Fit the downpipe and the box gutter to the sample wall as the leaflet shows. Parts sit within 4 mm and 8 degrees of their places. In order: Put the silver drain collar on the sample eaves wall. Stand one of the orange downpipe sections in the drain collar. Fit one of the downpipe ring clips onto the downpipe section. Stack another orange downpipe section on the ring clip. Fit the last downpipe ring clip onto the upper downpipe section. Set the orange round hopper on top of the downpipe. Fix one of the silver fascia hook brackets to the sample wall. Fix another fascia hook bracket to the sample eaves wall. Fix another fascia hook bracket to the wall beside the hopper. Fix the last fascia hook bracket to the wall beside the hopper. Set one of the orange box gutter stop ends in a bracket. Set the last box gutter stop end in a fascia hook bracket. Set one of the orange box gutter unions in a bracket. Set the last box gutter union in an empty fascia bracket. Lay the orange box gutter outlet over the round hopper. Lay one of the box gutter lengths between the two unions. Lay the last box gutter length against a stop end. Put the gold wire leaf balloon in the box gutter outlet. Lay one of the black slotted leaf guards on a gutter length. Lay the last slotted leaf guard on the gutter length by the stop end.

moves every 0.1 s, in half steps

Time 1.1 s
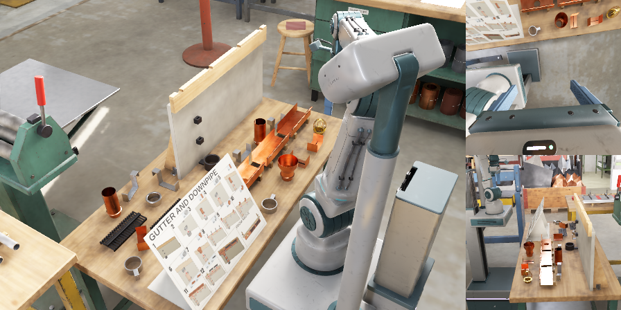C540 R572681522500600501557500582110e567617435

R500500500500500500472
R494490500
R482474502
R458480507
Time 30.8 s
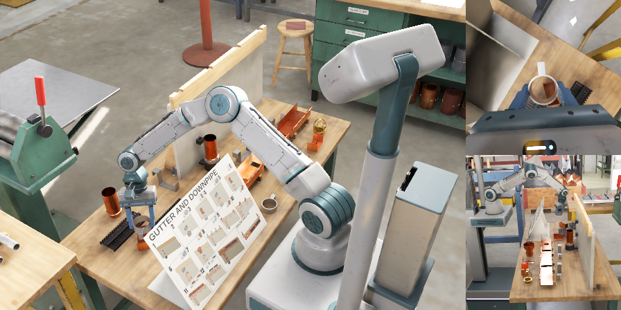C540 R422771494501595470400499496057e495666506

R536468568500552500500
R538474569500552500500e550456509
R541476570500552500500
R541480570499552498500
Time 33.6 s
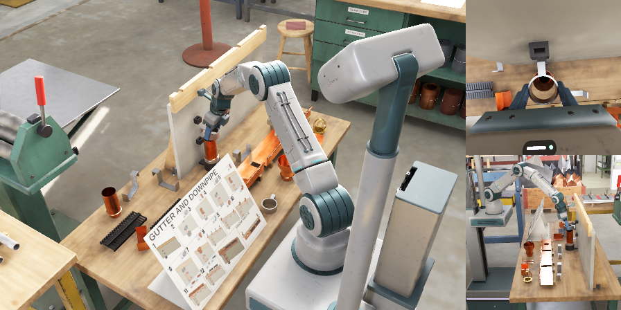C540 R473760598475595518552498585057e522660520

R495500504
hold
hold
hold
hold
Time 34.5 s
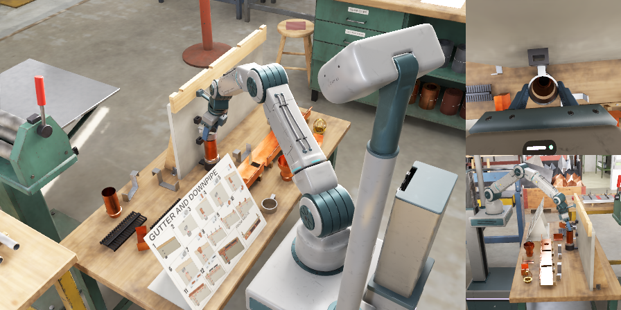C540 R471761599474595518552498585057e521662521

R496510501
R496508501
R498510501
R500510500
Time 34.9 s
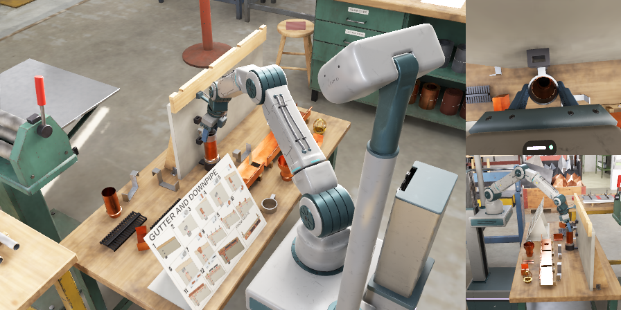C540 R470764600474595518552498585057e520663522

R502510499
R500510500
R499510498
R499512498
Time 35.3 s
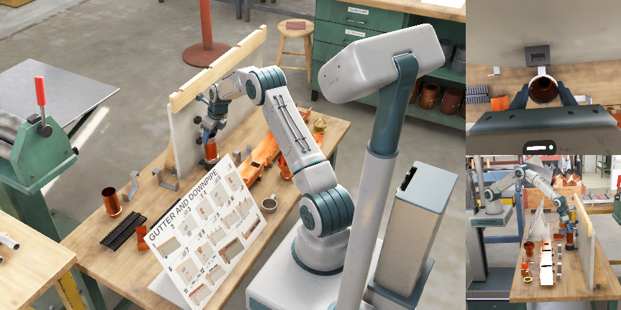C540 R470766600474595518552498585057e520665522

R502512499
R500512500
R500510500
R500508500
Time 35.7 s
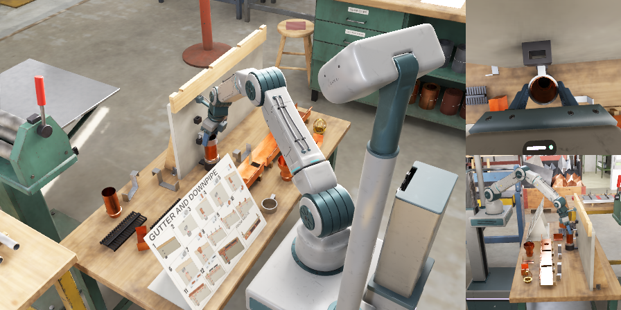C540 R470768599474595518552498585057e520666523

R500508500
R500510500
R500510500
R500512500
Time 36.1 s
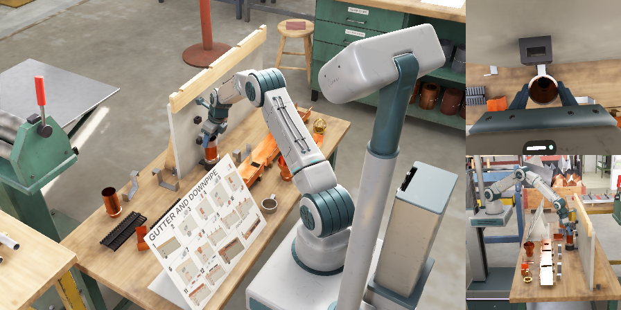C540 R471770599474595518552498585057e520667524

R500512500
R500512500
R500510500
R500510500
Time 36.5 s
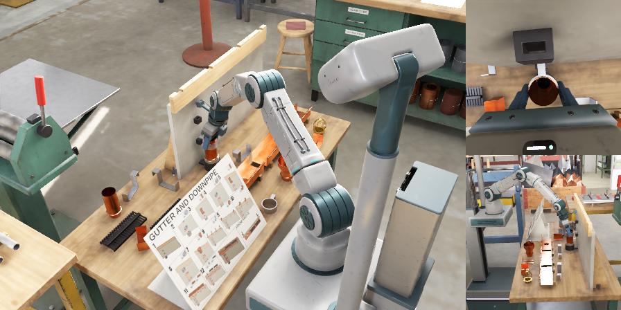C540 R471773599474595518552498585057e520669524

R500510500
R499510498
hold
hold
R500502500498500501500
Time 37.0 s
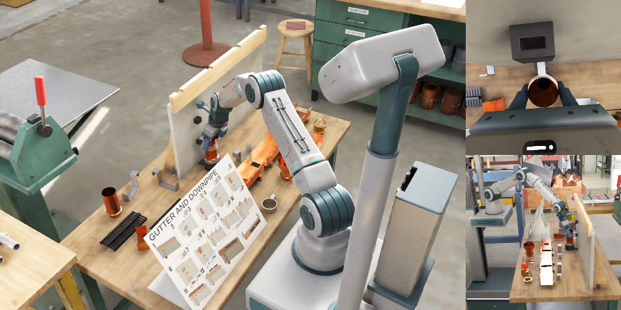C540 R471774599474595518552498585057e520669525

hold
hold
R500502500499500498514
hold
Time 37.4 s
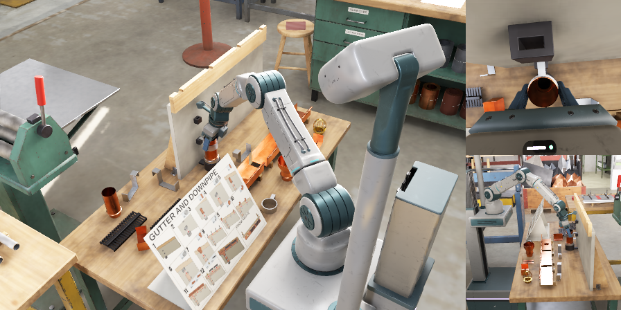C540 R471774599474595518552499585065e520669525

hold
hold
R502496499
R505480496501500502500
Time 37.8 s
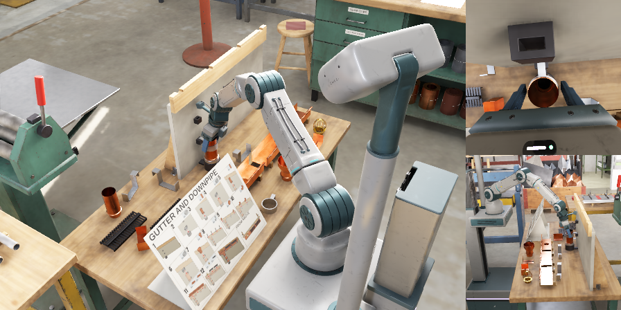C540 R471774599474595517552499585071e520670525

R510458492
R513434483
R506426470
R483432447501500502500
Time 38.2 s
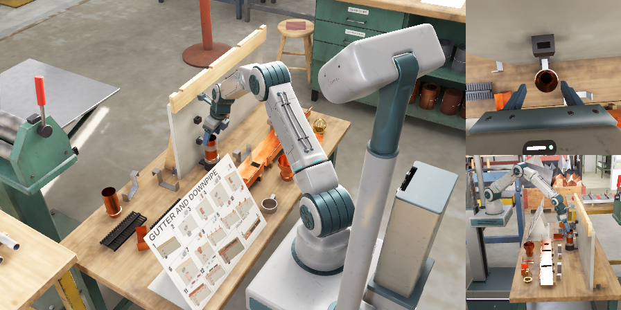C540 R472762595473595518552499585071e523660521

R455448425501500504503
R432468414501500504500
R420484414501500504500
R413494419502500506500
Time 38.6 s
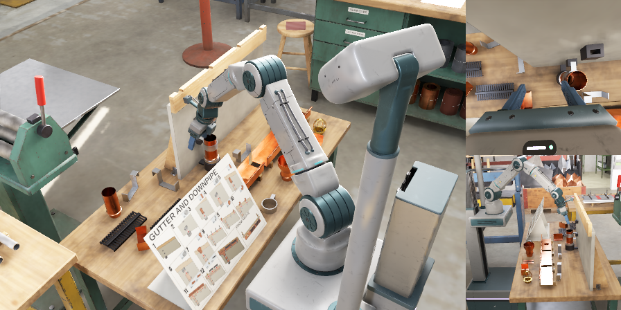C540 R458756579470594519553499585074e518650510

R410498422504500505500
R409498425504500505500
R405500428505500507500
R404498431503500508500
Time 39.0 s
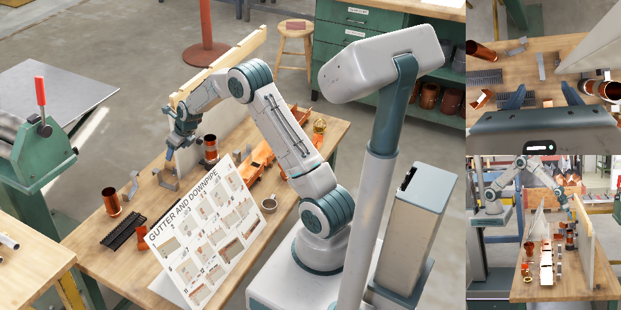C540 R440756564466591522553499585074e509649502

R401498434503500508500
R399498435504500505500
R398500437504500505500
R397500440505500507500
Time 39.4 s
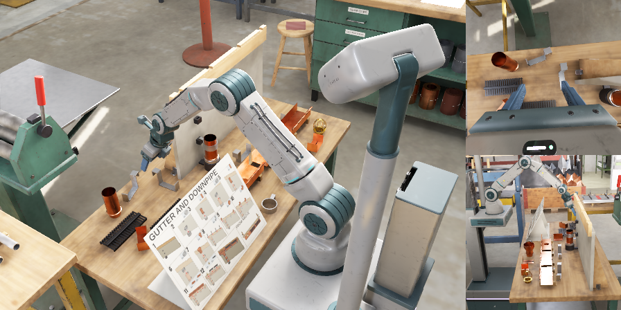C540 R419755551462590524553499585074e497651493

R396500444505500507500
R395500447505500507500
R392500450502500506500
R392506456502500506500
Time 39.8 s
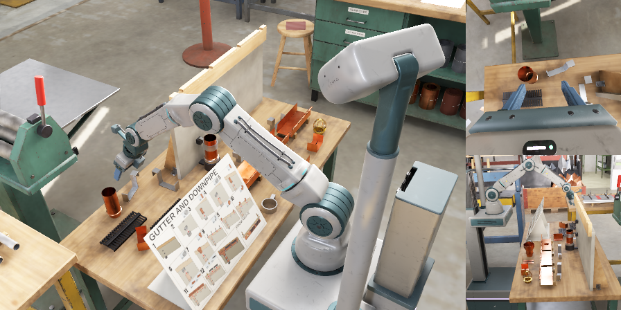C540 R397755541459587526553500585074e485658484

R396514466502500506500
R415534478
R443552491
R473552501
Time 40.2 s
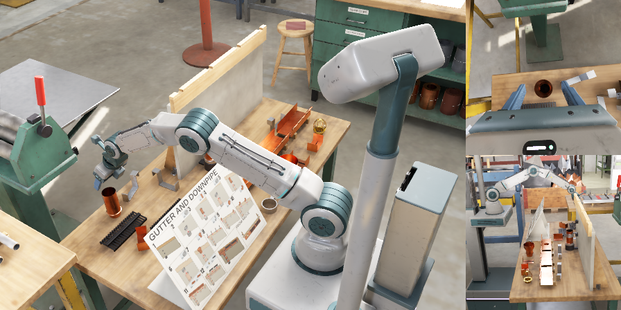C540 R383761537457586527553500585074e475671480

R490540502
R498520501
hold
hold
hold
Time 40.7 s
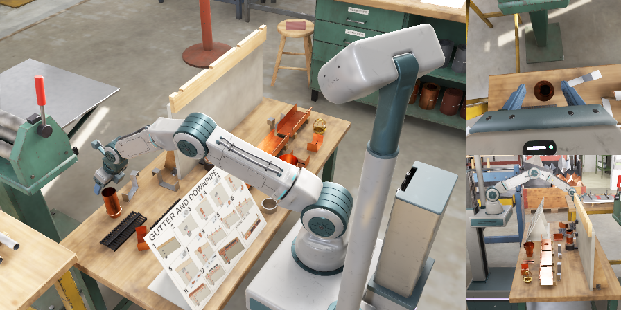C540 R381766537457586527553500585074e473676481

hold
hold
R500512500502500499500
R499526498
R499544498
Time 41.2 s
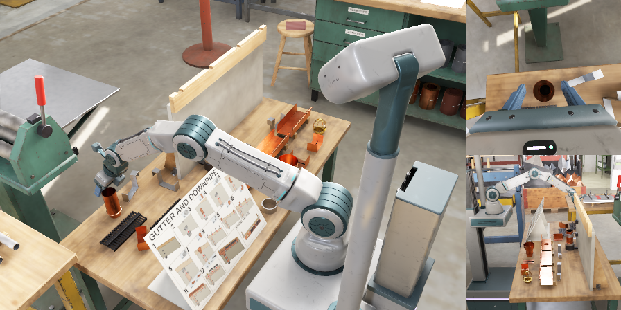C540 R381770537457586528552499585074e473677481

R500550500
R503552501
R500546500
R500536500
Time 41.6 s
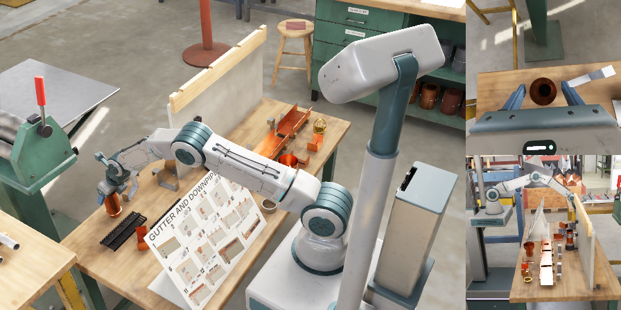C540 R381779537457586528552499585074e471683482

R500524500
R500512500
hold
hold
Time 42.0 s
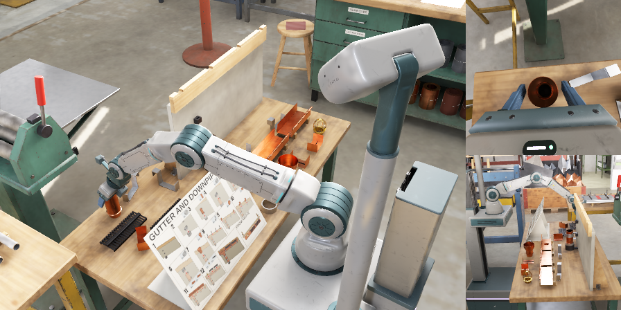C540 R381782537457586528552499585074e470685483

R502500499500500500465
hold
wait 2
R500498500
R500488500
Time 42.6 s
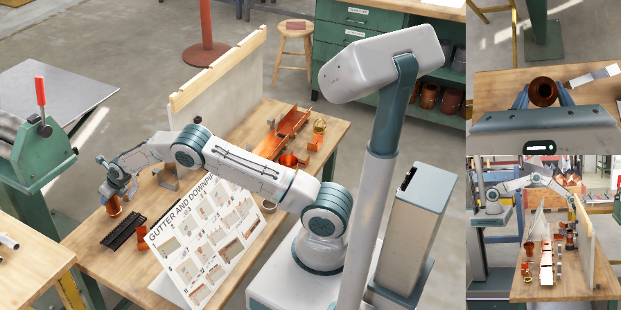C540 R381782537457586527552499585049e470685482

R500478500
R500464500
R500460500
R500462500
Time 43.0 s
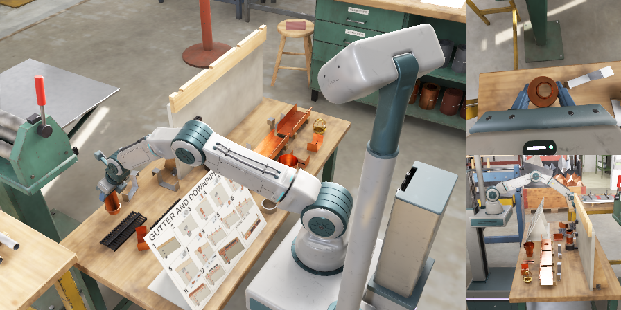C540 R381776537457586528552499585049e471681482

R500470500
R500484500
hold
hold
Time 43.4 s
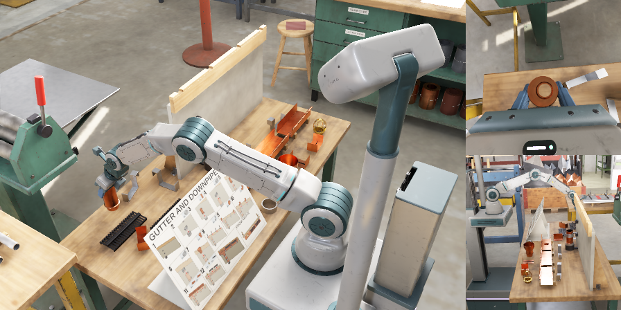C540 R381772537457586528552499585049e472679481

hold
R511482500e503482490
R522464503e512462491
R543448508
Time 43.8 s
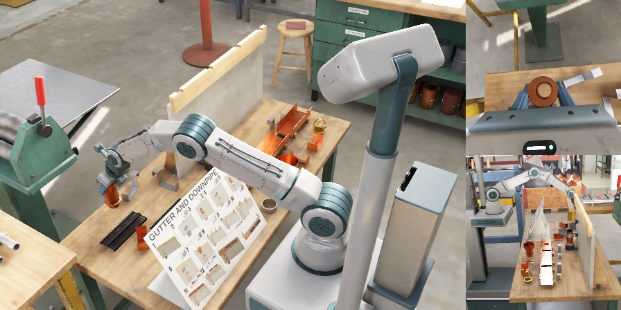C540 R384768537457586528552499585049e473676480

R562448518
R582452532
R591460539
R596468548
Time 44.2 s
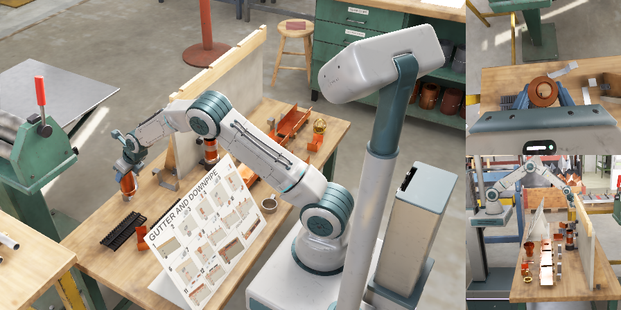C540 R398760542457586528553499585049e483661484

R597472550
R596474552
R595474555
R593474557
